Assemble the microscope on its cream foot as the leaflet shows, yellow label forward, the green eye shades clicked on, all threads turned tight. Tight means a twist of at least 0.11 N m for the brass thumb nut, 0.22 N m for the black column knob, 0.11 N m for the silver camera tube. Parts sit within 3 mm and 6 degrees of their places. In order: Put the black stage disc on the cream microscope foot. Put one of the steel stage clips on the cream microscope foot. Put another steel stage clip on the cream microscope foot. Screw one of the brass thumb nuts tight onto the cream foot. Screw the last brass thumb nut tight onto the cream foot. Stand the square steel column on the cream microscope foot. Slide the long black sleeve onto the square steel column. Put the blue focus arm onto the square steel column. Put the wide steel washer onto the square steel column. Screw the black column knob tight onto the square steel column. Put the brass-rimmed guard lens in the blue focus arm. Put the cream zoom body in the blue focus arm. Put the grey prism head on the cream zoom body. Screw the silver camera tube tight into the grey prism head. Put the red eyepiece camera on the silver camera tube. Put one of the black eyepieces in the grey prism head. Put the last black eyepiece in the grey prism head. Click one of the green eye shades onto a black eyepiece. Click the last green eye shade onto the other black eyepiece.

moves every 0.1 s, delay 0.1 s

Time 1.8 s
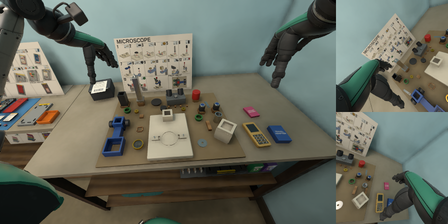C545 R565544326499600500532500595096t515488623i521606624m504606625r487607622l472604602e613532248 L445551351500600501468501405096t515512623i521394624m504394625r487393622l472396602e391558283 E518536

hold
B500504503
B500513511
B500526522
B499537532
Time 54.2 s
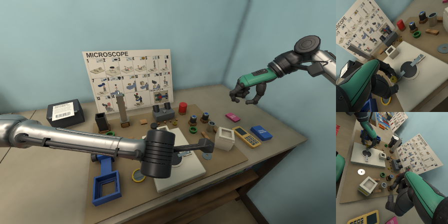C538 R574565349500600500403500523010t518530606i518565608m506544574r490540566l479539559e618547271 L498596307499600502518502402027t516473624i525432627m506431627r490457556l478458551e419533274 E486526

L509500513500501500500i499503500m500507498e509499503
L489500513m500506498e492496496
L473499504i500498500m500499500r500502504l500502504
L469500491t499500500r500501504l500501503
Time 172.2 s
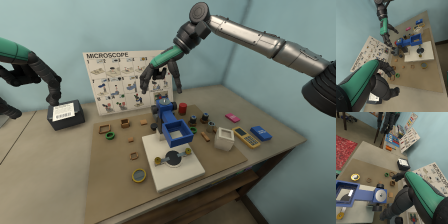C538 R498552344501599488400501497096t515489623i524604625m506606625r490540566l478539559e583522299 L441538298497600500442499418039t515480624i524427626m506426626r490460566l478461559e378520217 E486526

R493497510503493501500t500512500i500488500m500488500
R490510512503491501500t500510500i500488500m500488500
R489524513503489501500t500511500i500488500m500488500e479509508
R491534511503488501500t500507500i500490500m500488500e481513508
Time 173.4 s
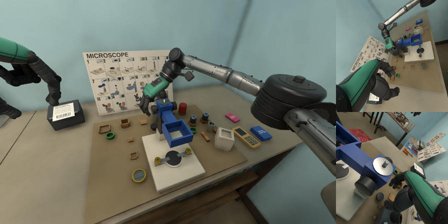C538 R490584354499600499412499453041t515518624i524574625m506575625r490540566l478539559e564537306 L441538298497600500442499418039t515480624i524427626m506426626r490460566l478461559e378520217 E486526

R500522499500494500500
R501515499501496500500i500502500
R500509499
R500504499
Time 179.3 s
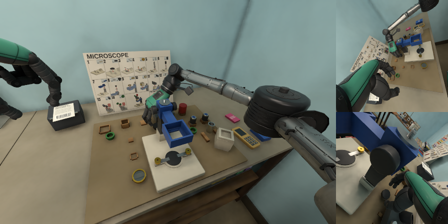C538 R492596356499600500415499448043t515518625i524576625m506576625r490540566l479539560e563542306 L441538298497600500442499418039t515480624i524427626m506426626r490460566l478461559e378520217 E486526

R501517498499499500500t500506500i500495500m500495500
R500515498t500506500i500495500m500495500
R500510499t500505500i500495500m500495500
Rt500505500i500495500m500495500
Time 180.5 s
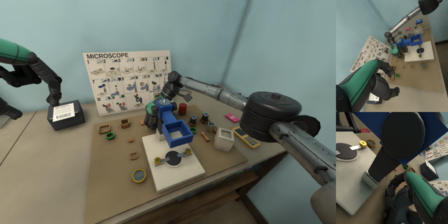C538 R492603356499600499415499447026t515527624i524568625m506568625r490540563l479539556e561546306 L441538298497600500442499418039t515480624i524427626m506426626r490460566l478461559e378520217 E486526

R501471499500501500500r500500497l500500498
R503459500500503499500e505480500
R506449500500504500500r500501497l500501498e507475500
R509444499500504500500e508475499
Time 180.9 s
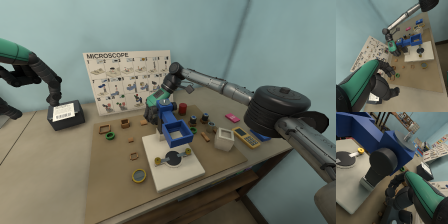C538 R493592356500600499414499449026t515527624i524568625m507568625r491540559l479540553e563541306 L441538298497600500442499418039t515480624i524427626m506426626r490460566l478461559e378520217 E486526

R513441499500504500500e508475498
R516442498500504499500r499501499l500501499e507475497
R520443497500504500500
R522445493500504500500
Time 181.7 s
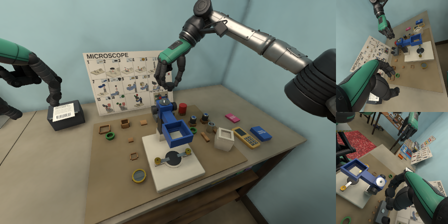C538 R505548350500600500409500460026t515527624i524568625m507568625r490542556l478542551e578522301 L441538298498600500442499418039t515480624i524427626m506426626r490460566l478461559e378520217 E486526

R487512477499502500500
R492512489
R497508496
R499503498
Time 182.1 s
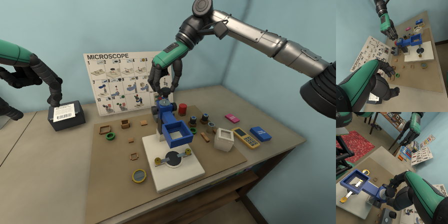C537 R501550340500600500407500463026t515527624i524568625m507568625r490542556l478542551e583523300 L441538298498600500442499418039t515480624i524427626m506426626r490460566l478461559e378520217 E486526

hold
hold
hold
hold
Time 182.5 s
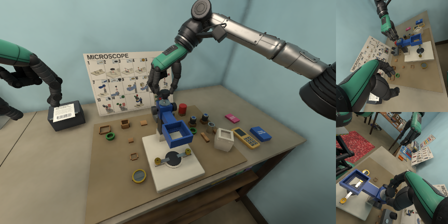C537 R501551340500600499407500463026t515527624i524568625m507568625r490542556l478542551e583524300 L441538298497600500442499418039t515480624i524427626m506426626r490460566l478461559e378520217 E486526

hold
R501501499
R501503499500501502500
R501505499
R501504498
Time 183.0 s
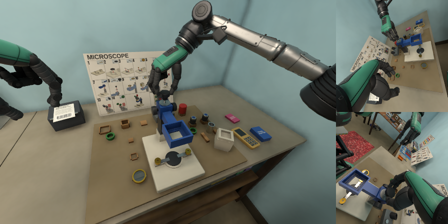C537 R501552340498600499407498463026t515527624i524568625m507568625r490542556l478542551e584525300 L441538298497600500442499418039t515480624i524427626m506426626r490460566l478461559e378520217 E486526

R500504499
R500504499
R501503499
R501501499
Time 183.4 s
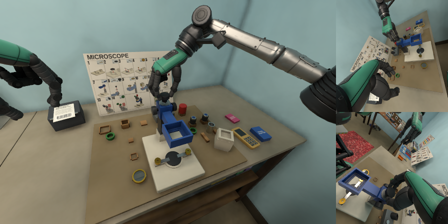C537 R501554340498600499407498463026t515527624i524568625m507568625r490542556l478542551e585526300 L441538298497600500442499418039t515480624i524427626m506426626r490460566l478461559e378520217 E486526

hold
hold
R501500499501501499500
R501499499501504498500t502518495i499490498m499491497r500501500
R501499499501512499500e507493496
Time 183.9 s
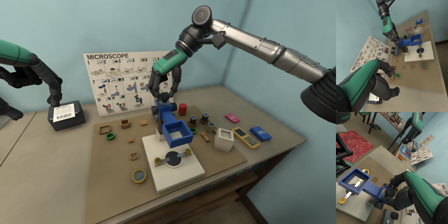C537 R501554340499600500406499465026t515527624i524568625m507568625r490542556l478542551e585526299 L441538298497600500442499418039t515480624i524427626m506426626r490460566l478461559e378520217 E486526

R501499499501522500500t502517495
R502499499501537500500
R503499499500549500500
R502499499500553500500e520485483
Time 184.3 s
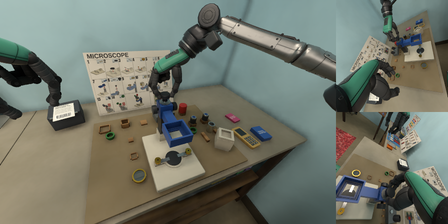C538 R501553340500600500400500504026t515527624i524568626m506568625r490543556l478542551e591523295 L441538298498600500442499418039t515480624i524427626m506426626r490460566l478461559e378520217 E486526

R501499499501553500500
R500499498501553500500
R500499498501553501500e492477496
R500499498501554500500
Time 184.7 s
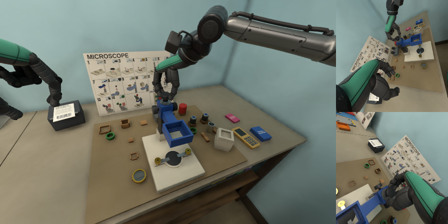C537 R501553339500600499431500573026t515527624i525568626m506568625r490543556l478542551e597517290 L441538298497600500442499418039t515480624i524427626m506426626r490460566l478461559e378520217 E486526

R499500498500555499500
R499500498500555499500e459473509
R499500498500555499500
R499501498500556499500e448480509
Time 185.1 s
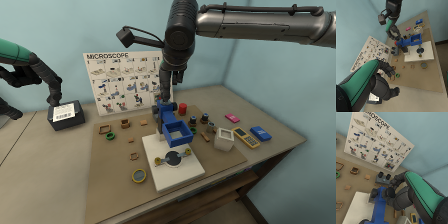C538 R501554339499600499503501600026t515527624i525568626m506568625r490543556l478542551e587506291 L441538298497600500442499418039t515480624i524427626m506426626r490460566l478461559e378520217 E486526

R499501498500556499500
R500501498500556499500e444487504
R500501498500554499500t502514496i498492498m500493498e444483496
R500500499500546499500t501506499i499497499m500497499e453489495
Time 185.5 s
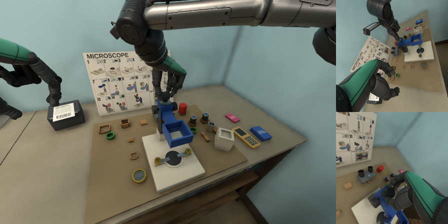C538 R501554339499600499575501566026t515527624i524567626m506567625r490543556l478542551e566499294 L441538298497600500442499418039t515480624i524427626m506426626r490460566l478461559e378520217 E486526

R500500499500534500500t500501500i500501500m500501500
R501500499500512500500t500499500
R501500499500489500500t500499500i500502500m500502500
R502500499500468500500t501499500i500503500m500503500e523494496
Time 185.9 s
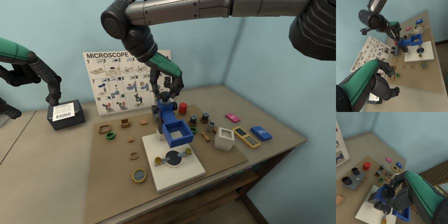C538 R501554339500600499593500536029t514524625i524569626m506569625r490543556l478542551e553496293 L442538298497600500442499418039t515480624i524427626m506426626r490460566l478461559e378520217 E486526

R501500499499455500500t500498500i500503500m500503500
R501499499500449500500m500501500
R501499499500447500500i500501500e548504494
R501498499500447500500i500501500r500500501l500500501
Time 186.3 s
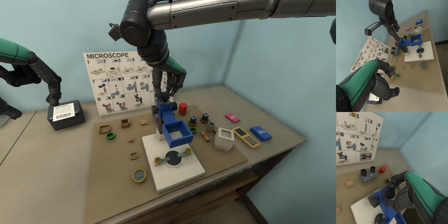C538 R501554339500600499552501585034t515522625i524572626m506571625r490543556l478542551e566495291 L441538298498600500442499418039t515480624i524427626m506426626r490460566l478461559e378520217 E486526

R501498499500447500500r500499502
R502499499500447501500r500500503l500500502e547523494
R502499500500447501500m500501500r500498506l501498505
R501499500500448501500i499499500l500499503
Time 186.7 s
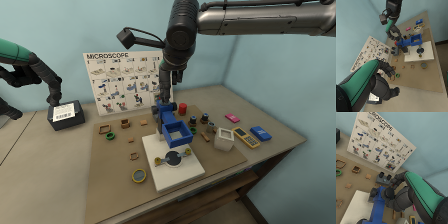C538 R501554339501600499479501598035t515522625i524573626m506571625r490542559l478541553e586501288 L441538298498600500442499418039t515480624i524427626m506426626r490460566l478461559e378520217 E486526

R501499500500448501500r499500503l500499502e524527499
R501499501500448501500r500500502l500500502
R501499501500447501500r500500502
R500499500500447501500
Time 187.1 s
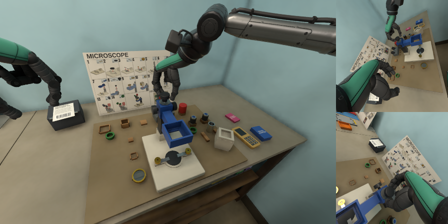C538 R502553339501600500418501557035t515522625i523572626m506572625r490541564l478540557e597512288 L441538298497600500442499418039t515480624i524427626m506426626r490460566l478461559e378520217 E486526

R500499500500447501500r500499501l500500501e483517518
R499500499499447501500r500499501
R498500498499447500500
R498501498499447500500l501499501e456507522
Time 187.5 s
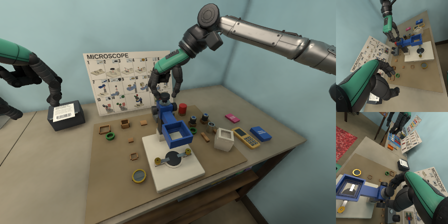C537 R501553340500600501401501484035t515522625i523573626m506572625r490540565l478540558e591520295 L441538298497600500442499418039t515480624i524427626m506426626r490460566l478461559e378520217 E486526

R499500499499448500500t500502500m501499500
R499500499499457500500t500506500m501495500
R499500498499467500500
R500500498500482499500t500505500m500498500
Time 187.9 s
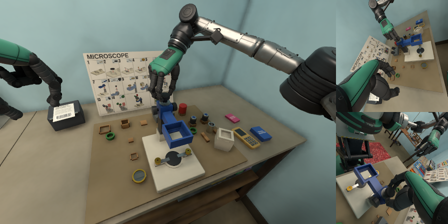C538 R501554340499600500433499425030t515525625i523572626m507570625r490540566l479539559e574523302 L441538298497600500442499418039t515480624i524427626m506426626r490460566l478461559e378520217 E486526

Rt500503499i500498499
R501500499501508499500t501509498i500495499m500496499r500501499l500500499
R501500499500520500500t501515496i500492499m500493498r500500497l500500497e518496496
R502499499501534500500t502517495i499492498m499492497l501500497
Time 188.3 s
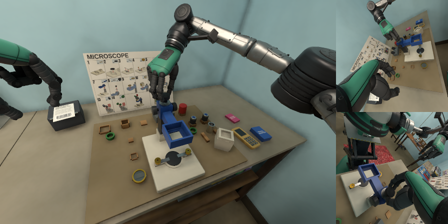C538 R501554340500600500438500421028t515527624i524571625m507569625r490540565l479539559e570523304 L441538298497600500442499418039t515480624i524427626m506426626r490460566l478461559e378520217 E486526

R502499499501547500500t502517495i499492498m499491497r500500497
R502499499501554501500i499492498r500500497l501501498e548495481
R503498499501556501500l500500498
R502498499501555501500r500500497l500500498
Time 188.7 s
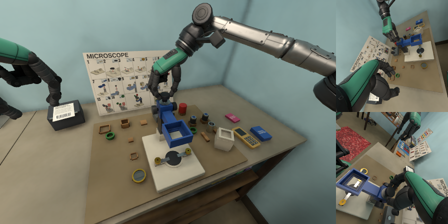C538 R501553340501600500402501481026t514528624i524570625m506568625r490540561l479540555e586520297 L441538298498600500442499418039t515480624i524427626m506426626r490460566l478461559e378520217 E486526

R501498499501554501500t503517495l500500498e525485479
R501498499501553501500r500501497l500501498
R500498498501553501500e504475486
R499498498501553501500
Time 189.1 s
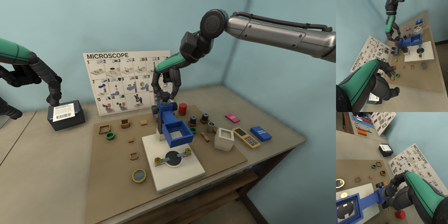C538 R502554340500600499417501555026t515528624i524570625m506568625r490540558l479540553e597515289 L441538298497600500442499418039t515480624i524427626m506426626r490460566l478461559e378520217 E486526

R499498498501554500500i498491498r499501499l500501499
R499499499501555500500e469469502
R499499499501555500500
R499499498501555499500r500501499l500501499e451473506
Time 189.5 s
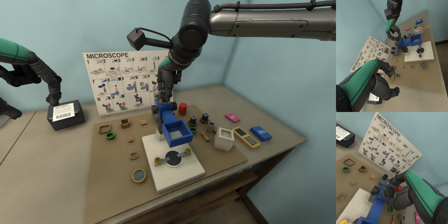C538 R501554339499600499480501598026t515528624i524570625m506567625r490541557l478541552e590503287 L441538298497600500442499418039t515480624i524427626m506426626r490460566l478461559e378520217 E486526

R499499499500555499500
R499499499500556499500e443484506
R499500499500556499500t502516496i499492499r500501500
R500500499500548499500t501508498i500496499m500497499
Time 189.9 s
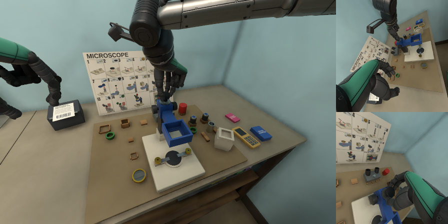C538 R501554339499600499557501582026t514527624i523569625m506567625r490542556l478542551e571494290 L441538298497600500442499418039t515480624i524427626m506426626r490460566l478461559e378520217 E486526

R500500499500537499500t501500500i500501500m500501500r500499500
R500500499500523499500t501499500r500499500e477503503
R500500499500510500500t501499500i500502500m500502500
Rt501499500i500503500m500502500
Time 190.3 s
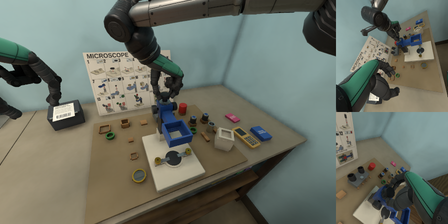C538 R501554339500600500588500548030t514525624i523570625m506569625r490542556l478542551e556494292 L441538298497600500442499418039t515480624i524427626m506426626r490460566l478461559e378520217 E486526

Ri500502500m500502500
Ri500499500
hold
R500500499500498500500
R501499499500488500500t501500499
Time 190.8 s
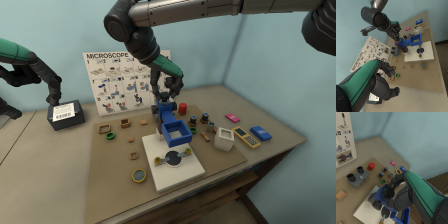C538 R501554339499600499588501548032t514523625i524571625m506571625r490542556l478542551e556494292 L441538298497600500442499418039t515480624i524427626m506426626r490460566l478461559e378520217 E486526

R501499499500475500500
R502499499500461500500e532497495
R501499499500451500500t501501500
R501499498500446500500t500501500
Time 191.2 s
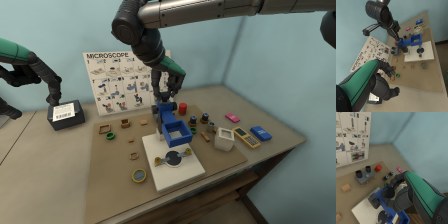C538 R501554339500600499567501574033t515523624i524571625m506571625r490542556l478542551e564493290 L441538298498600500442499418039t515480624i524427626m506426626r490460566l478461559e378520217 E486526

R501499499500445500500e551515494
R502499500500445500500t500499501r500500502l500499501
R502498500500445500500m500501500
R502498499500445501500t500499500r500500503l500500503e539529496
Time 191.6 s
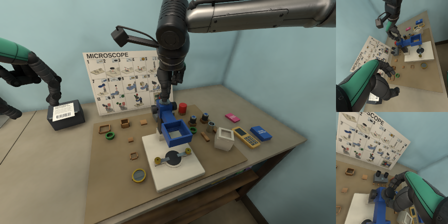C538 R501554339501600499495501600032t515523624i524571625m506571625r490542557l478542551e584499288 L441538298498600500442499418039t515480624i524427626m506426626r490460566l478461559e378520217 E486526

R502499500500445501500
R501499500500446501500r500500502l500500501
R500501500499447501500r500499501l500499501e506532511
R500500500499447501500r500499501
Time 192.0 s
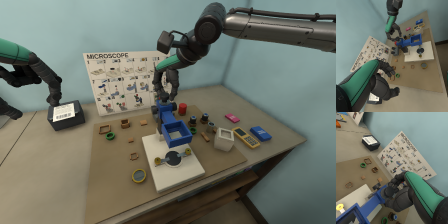C538 R501553339501600500425501566034t515522624i524572625m506572625r490542560l478542554e596511288 L441538298497600500442499418039t515480624i524427626m506426626r490460566l478461559e378520217 E486526

R500501500499446500500l501499501
R499500499499445500500
R499500498499444500500e462512524
R499500498499444500500
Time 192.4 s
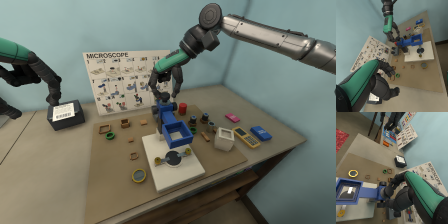C538 R502553340501600501400501494035t515522624i524572625m506572625r490541561l478540555e591521295 L441538298497600500442499418039t515480624i524427626m506426626r490460566l478461559e378520217 E486526

R499501498499446500500t500502500i500499500m500498500r500500505l501499505
R499501498499456500500t500504500m500495500e454501514
R499500499499468500500r500500504
R500499499500484499500t500503500m501500500l500500501
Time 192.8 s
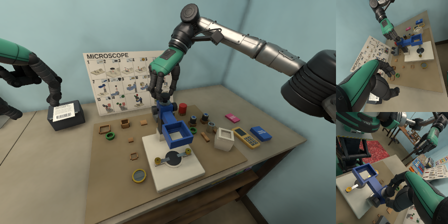C538 R501554340499600500431500428032t515524624i524572625m506570625r490540565l479539559e573523303 L441538298497600500442499418039t515480624i524427626m506426626r490460566l478461559e378520217 E486526

R501501498500498499500t500503500
R502500499500511500500t500501500i500499500m500499500
R501500499500522500500t500504499i500496499m500495499r500500499l500500499
R502499499501536500500t501506498i499495499m500493498r500500497l500500497e535498491
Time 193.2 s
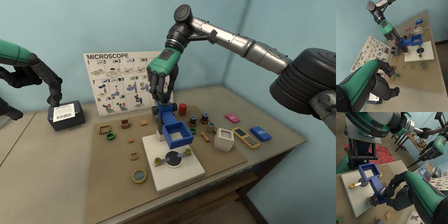C537 R501554340500600500437500423029t515526624i524572626m507569625r490540566l479539560e570524304 L441538298497600500442499418039t515480624i524427626m506426626r490460566l478461559e378520217 E486526

R502498499501548500500t502508498i499495499l501500497
R503498499501555501500t502510498i499495499m499494498r500500497e548493479
R503498499501556501500t503512497m499493498r500500497l501501498
R502498499501556501500t502513497i499494499l500500498
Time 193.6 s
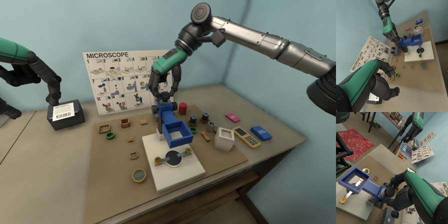C538 R501553340501600500403501475027t515527624i524570625m506567625r490540563l479539557e587521297 L441538298498600500442499418039t515480624i524427626m506426626r490460566l478461559e378520217 E486526

R500498498501556501500t502515496i499493498m500492497r500500497l500500498e522483480
R500498498501555501500l500500498
R500498498501553501500t502516496i499491499r500501497l500501498
R499498498501553501500i499492499l500501498e490474495
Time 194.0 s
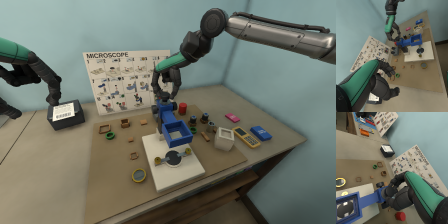C538 R502554339501600500410501544026t515528624i524570625m506567625r490540560l479539554e597515289 L441538298497600500442499418039t515480624i524427626m506426626r490460566l478461559e378520217 E486526

R499498498501554500500
R499499498501555500500r499501498l500501499e466470504
R498499498501555500500
R498499499500556499500e450475508
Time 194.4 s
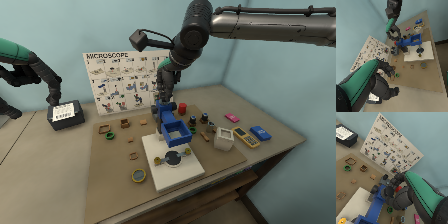C538 R501554339500600499476501597025t515528624i524570625m506566625r490541557l479541552e590504288 L441538298497600500442499418039t515480624i524427626m506426626r490460566l478461559e378520217 E486526

R499499499500556499500i499492498r500502499l500501499
R499500499500555499500e445487507
R499500499500554499500t502513496i499494498m500494498r500501500
R499500499500546499500t501505499i499498500m500498500r500499500l500499500
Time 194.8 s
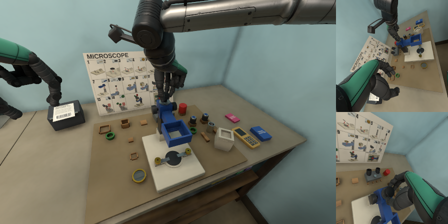C538 R501554339499600499553501585025t514527624i524569625m506566625r490543556l478542551e570496291 L441538298497600500442499418039t515480624i524427626m506426626r490460566l478461559e378520217 E486526

R500500499500533499500t501500500i500501500m500501500l500499501
R501500499500509499500t501499500i500502500m500501500r500499500
R501500499499485500500t501499500i500502500m500502500e509497498
R501500499499465500500t501499500i500503500m500502500
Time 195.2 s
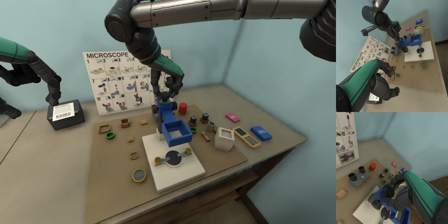C538 R501554339500600500585500553029t513525624i524570625m506568625r490542556l478541551e558496293 L442538298497600500442499418039t515480624i524427626m506426626r490460566l478461559e378520217 E486526

R502500499499452500500t501499500m500503500
R502500498500446500500i500501500e549508494
R501499499500445500500i500499500
R501499499500445500500e549520493
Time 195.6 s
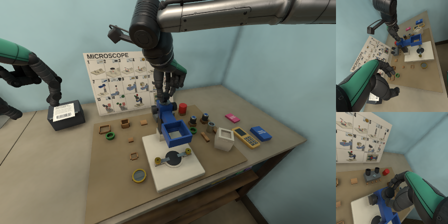C538 R501554339500600499538501593034t515523624i524573625m506571625r490542556l478541552e574497291 L441538298498600500442499418039t515480624i524427626m506426626r490460566l478461559e378520217 E486526

R501498499500445500500t500499500r500499504l501500501
R501498499500445501500r500499503l500500503e539527494
R502499500499445501500m500501500r500499507l500499504
R502499501500445501500t500499500
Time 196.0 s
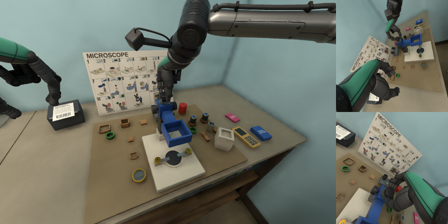C538 R501554339501600500460501592034t515523624i524572625m506571625r490541559l478541553e592506288 L441538298498600500442499418039t515480624i524427626m506426626r490460566l478461559e378520217 E486526

R501500500500446501500r500500504l501498504
R500500500499446500500r500500502
R499500500499446500500
R499501499499445501500i500498500
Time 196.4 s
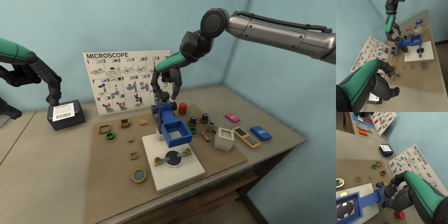C538 R502553340501600501407501537035t515522624i524573625m506572625r490540564l478539558e596517290 L441538298497600500442499418039t515480624i524427626m506426626r490460566l478461559e378520217 E486526

R499501498499444501500
R498501498499444500500
R498501498499445500500t500502500m500498500r500500501l500500501e448504521
R499500498499454500500t500505500i500499500m500495500
